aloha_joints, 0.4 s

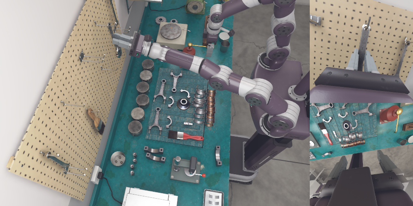R joints 0 14 -7 119 0 53 0, 395 -190 1362, 0 0 -100, 0 -100 0, 94. L joints -18 60 18 16 -140 27 -41, 821 9 1570, 96 0 28, -1 -100 2, 21. Torso joints 990. Camera 494 720 2357, 11 -47 -88, -98 -17 -4
[-0.317, 1.043, 0.310, 0.286, -2.439, 0.473, -0.718, 0.22, 0.000, 0.248, -0.121, 2.083, 0.000, 0.931, 0.000, 1.00, 0.990]

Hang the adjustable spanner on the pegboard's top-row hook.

[-0.319, 1.044, 0.323, 0.282, -2.446, 0.481, -0.710, 0.49, 0.000, 0.249, -0.121, 2.083, 0.000, 0.931, 0.000, 1.00, 0.990]
